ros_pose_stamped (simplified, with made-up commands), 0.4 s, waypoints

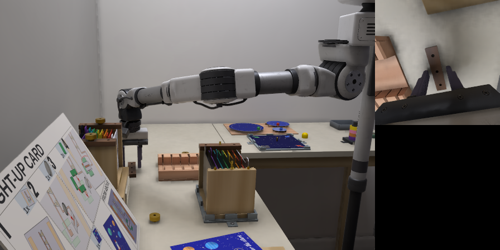R 867 -19 25, 0 0 -100, 94 34 0, 42. Base. Camera 455 1110 454, 19 -95 -24, -98 -19 1
pose: {position: {x: 0.8673, y: -0.0190, z: 0.0251}, orientation: {x: 0.573, y: 0.819, z: 0.000, w: 0.002}}
gripper: {position: 0.0422}
base: {forward: 0.0000, left: 0.0000, turn_left: 0.000}

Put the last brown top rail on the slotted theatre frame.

pose: {position: {x: 0.8665, y: -0.0196, z: 0.0139}, orientation: {x: 0.577, y: 0.817, z: 0.000, w: 0.002}}
base: {forward: -0.0001, left: 0.0000, turn_left: 0.000}
